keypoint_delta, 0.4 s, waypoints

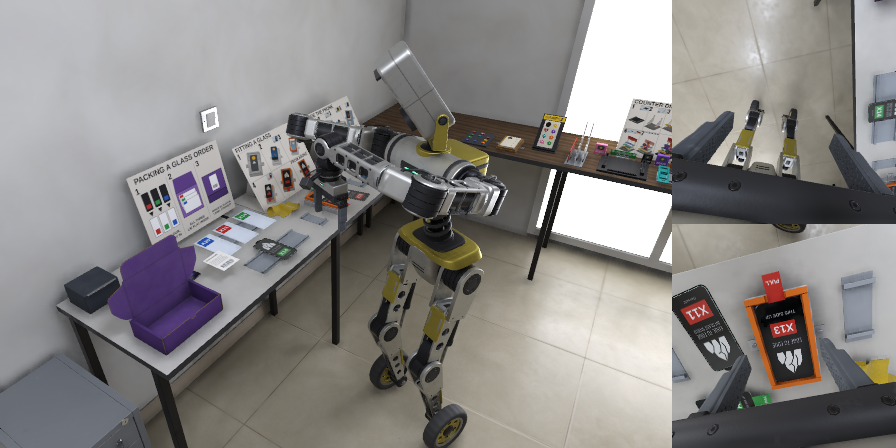R -23 900 1795, 0 100 0, -53 0 -85, 80. L -19 665 1111, 0 100 0, -54 0 84, 110. Base. Camera 1021, 0 53 85, 100 0 0

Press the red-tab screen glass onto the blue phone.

R509475494500500501499500502 L500500501 B499500500
